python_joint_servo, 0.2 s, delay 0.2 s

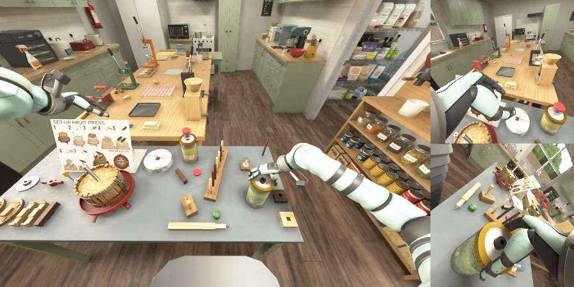R joints 30 56 -35 107 103 -74 -14, 414 -196 174, 0 0 -100, 30 95 0, 81, tips 12 -13 102, 18 91 104, 3 88 106. L joints 35 94 -16 118 89 -70 116, 489 356 459, 41 -49 -77, -77 -64 0, 21, tips 13 -16 104, 13 -62 106, 5 -37 62. Torso joints 362. Base. Head 0 42. Camera 88 1 698, 73 0 -69, 0 -100 0
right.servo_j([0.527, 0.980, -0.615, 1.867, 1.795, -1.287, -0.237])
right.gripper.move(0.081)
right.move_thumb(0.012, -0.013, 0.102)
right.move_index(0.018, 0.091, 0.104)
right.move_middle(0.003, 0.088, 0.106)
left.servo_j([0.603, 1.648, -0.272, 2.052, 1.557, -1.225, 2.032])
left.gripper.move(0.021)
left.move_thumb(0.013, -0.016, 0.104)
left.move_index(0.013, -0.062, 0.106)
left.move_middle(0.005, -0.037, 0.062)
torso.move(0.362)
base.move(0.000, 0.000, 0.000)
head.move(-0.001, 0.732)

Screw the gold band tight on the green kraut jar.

right.servo_j([0.391, 0.931, -0.579, 2.109, 1.132, -1.337, 0.774])
right.gripper.move(0.075)
right.move_thumb(0.014, 0.004, 0.106)
right.move_index(0.017, 0.078, 0.107)
right.move_middle(0.003, 0.081, 0.106)
left.servo_j([0.608, 1.645, -0.275, 2.051, 1.557, -1.230, 2.033])
left.move_thumb(0.012, -0.016, 0.104)
head.move(-0.003, 0.731)
